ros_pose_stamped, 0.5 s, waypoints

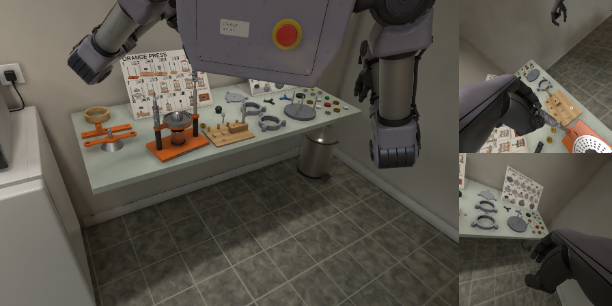R 445 -312 1083, 0 3 -100, 100 8 1, 31, tips 15 24 124, 22 69 125, 5 70 126, -11 40 66, -27 38 59. L 417 295 1134, 0 0 -100, -64 77 0, 14, tips 15 -32 124, 22 -61 125, 5 -60 125, -12 -43 56, -28 -40 51. Base. Camera -585 -77 1479, 79 17 -58, 25 -97 6
right_pose: {position: {x: 0.4451, y: -0.3125, z: 1.0829}, orientation: {x: -0.677, y: -0.736, z: -0.013, w: 0.009}}
right_gripper: {position: 0.0307}
right_thumb: {thumb_x: 0.0146, thumb_y: 0.0238, thumb_z: 0.1241}
right_index: {index_x: 0.0225, index_y: 0.0693, index_z: 0.1254}
right_middle: {middle_x: 0.0050, middle_y: 0.0699, middle_z: 0.1258}
right_ring: {ring_x: -0.0113, ring_y: 0.0403, ring_z: 0.0660}
right_little: {little_x: -0.0271, little_y: 0.0377, little_z: 0.0591}
left_pose: {position: {x: 0.4173, y: 0.2952, z: 1.1345}, orientation: {x: -0.338, y: 0.941, z: 0.001, w: 0.000}}
left_gripper: {position: 0.0139}
left_thumb: {thumb_x: 0.0153, thumb_y: -0.0319, thumb_z: 0.1244}
left_index: {index_x: 0.0217, index_y: -0.0615, index_z: 0.1251}
left_middle: {middle_x: 0.0050, middle_y: -0.0600, middle_z: 0.1253}
left_ring: {ring_x: -0.0118, ring_y: -0.0425, ring_z: 0.0556}
left_little: {little_x: -0.0277, little_y: -0.0400, little_z: 0.0507}
base: {forward: 0.0000, left: 0.0000, turn_left: 0.000}

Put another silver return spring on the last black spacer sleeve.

right_pose: {position: {x: 0.4452, y: -0.3124, z: 1.0829}, orientation: {x: -0.677, y: -0.736, z: -0.013, w: 0.009}}
right_gripper: {position: 0.0309}
right_thumb: {thumb_x: 0.0145, thumb_y: 0.0234, thumb_z: 0.1241}
right_index: {index_x: 0.0227, index_y: 0.0687, index_z: 0.1254}
right_middle: {middle_x: 0.0050, middle_y: 0.0703, middle_z: 0.1258}
right_ring: {ring_x: -0.0114, ring_y: 0.0402, ring_z: 0.0661}
right_little: {little_x: -0.0274, little_y: 0.0381, little_z: 0.0595}
left_pose: {position: {x: 0.4171, y: 0.2946, z: 1.0442}, orientation: {x: -0.337, y: 0.942, z: 0.000, w: 0.000}}
left_gripper: {position: 0.0001}
left_thumb: {thumb_x: 0.0163, thumb_y: -0.0509, thumb_z: 0.1174}
left_index: {index_x: 0.0208, index_y: -0.0527, index_z: 0.1222}
left_middle: {middle_x: 0.0050, middle_y: -0.0482, middle_z: 0.1195}
left_ring: {ring_x: -0.0116, ring_y: -0.0426, ring_z: 0.0555}
left_little: {little_x: -0.0274, little_y: -0.0397, little_z: 0.0512}
base: {forward: -0.0001, left: 0.0002, turn_left: 0.000}
